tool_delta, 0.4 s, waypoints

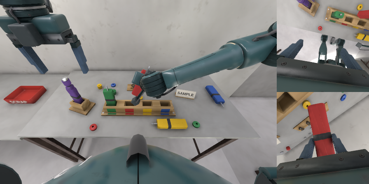R 22 310 387, -11 59 80, -93 -35 13, 50. L -213 153 248, 0 100 0, 100 0 0, 110. Base. Head 0 45. Camera 503, 0 71 71, 100 0 0

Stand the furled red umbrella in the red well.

R553557475503486455490 L500500500 B500500500
